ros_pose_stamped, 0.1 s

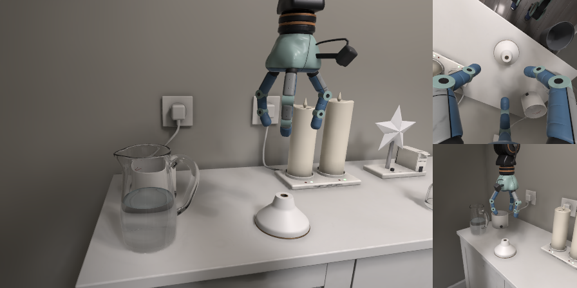R 422 0 198, 0 0 -100, 0 100 0, 82, tips 0 -55 146, 40 23 147, -40 23 147. Camera -42 237 294, 94 -21 -27, -22 -98 2
pose: {position: {x: 0.4221, y: -0.0004, z: 0.1976}, orientation: {x: 0.002, y: -1.000, z: 0.000, w: 0.000}}
gripper: {position: 0.0818}
thumb: {thumb_x: 0.0000, thumb_y: -0.0550, thumb_z: 0.1465}
index: {index_x: 0.0397, index_y: 0.0230, index_z: 0.1466}
middle: {middle_x: -0.0397, middle_y: 0.0230, middle_z: 0.1466}

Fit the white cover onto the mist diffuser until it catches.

pose: {position: {x: 0.4112, y: -0.0007, z: 0.1516}, orientation: {x: 0.004, y: -1.000, z: 0.001, w: 0.002}}
gripper: {position: 0.0715}
thumb: {thumb_x: 0.0000, thumb_y: -0.0460, thumb_z: 0.1465}
index: {index_x: 0.0357, index_y: 0.0201, index_z: 0.1466}
middle: {middle_x: -0.0357, middle_y: 0.0201, middle_z: 0.1466}
